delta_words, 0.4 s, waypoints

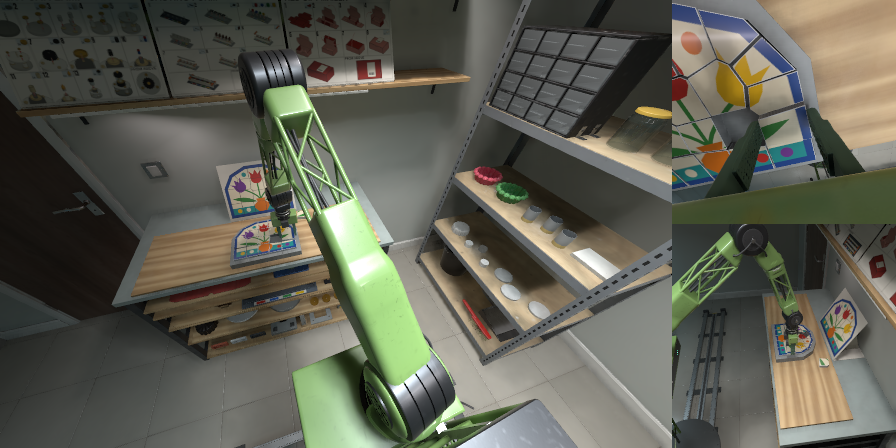R -232 799 732, 0 100 0, 97 0 25, 58. Base. Camera 1740, 0 70 71, 100 0 0

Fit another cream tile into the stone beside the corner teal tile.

R down 9 tipaway 0 close 10 B500500500
